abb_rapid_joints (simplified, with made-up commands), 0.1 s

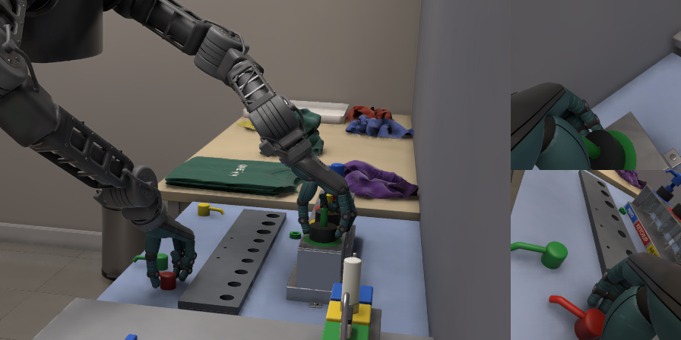R joints 45 66 -101 115 31 -19 17, 317 -191 22, 0 0 -100, 50 87 0, 43, tips 15 18 124, 24 76 125, 6 76 126, -10 40 66. L joints 63 -7 -91 55 29 -65 77, 599 -133 126, 0 0 -100, -100 0 0, 43, tips 15 -16 124, 24 -75 125, 6 -74 125, -10 -40 64. Torso joints 461. Base. Camera 712 -1510 559, -17 96 -23, 98 19 4
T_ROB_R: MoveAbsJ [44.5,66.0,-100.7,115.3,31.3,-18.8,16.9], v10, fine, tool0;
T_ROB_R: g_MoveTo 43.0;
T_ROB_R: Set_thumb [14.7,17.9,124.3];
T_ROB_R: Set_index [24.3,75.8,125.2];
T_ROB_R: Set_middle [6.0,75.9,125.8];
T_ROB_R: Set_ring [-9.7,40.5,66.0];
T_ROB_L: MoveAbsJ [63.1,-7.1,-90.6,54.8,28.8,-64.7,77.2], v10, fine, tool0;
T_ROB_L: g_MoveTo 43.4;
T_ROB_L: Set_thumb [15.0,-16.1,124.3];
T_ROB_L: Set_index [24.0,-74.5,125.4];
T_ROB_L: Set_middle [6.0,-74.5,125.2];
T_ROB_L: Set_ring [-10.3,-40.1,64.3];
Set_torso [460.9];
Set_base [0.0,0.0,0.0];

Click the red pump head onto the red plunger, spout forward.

T_ROB_R: MoveAbsJ [44.6,66.0,-100.7,115.3,31.3,-18.8,16.9], v10, fine, tool0;
T_ROB_R: g_MoveTo 43.3;
T_ROB_R: Set_thumb [14.8,17.1,124.2];
T_ROB_R: Set_middle [6.0,75.9,125.7];
T_ROB_R: Set_ring [-9.7,40.5,66.1];
T_ROB_L: g_MoveTo 27.7;
T_ROB_L: Set_thumb [19.3,-58.8,109.4];
T_ROB_L: Set_index [21.0,-51.7,119.5];
T_ROB_L: Set_middle [5.2,-53.8,117.4];
T_ROB_L: Set_ring [-10.3,-40.1,61.3];
Set_base [0.0,-0.1,0.0];
